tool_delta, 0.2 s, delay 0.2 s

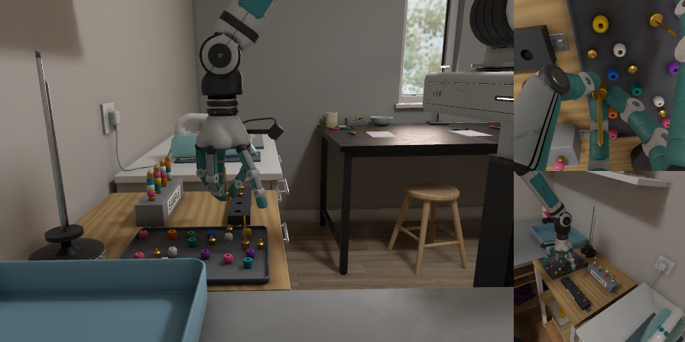R -65 219 720, -1 100 0, -87 -1 -49, 9, tips 0 -12 145, 90 -29 145, 8 10 146, -7 10 146, -89 -29 145. Base. Camera 313, 0 24 97, 100 2 0

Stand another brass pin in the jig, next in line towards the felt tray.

R411436499501500544491t500511494i501500499m494492494r506492494l500500500 B500500500
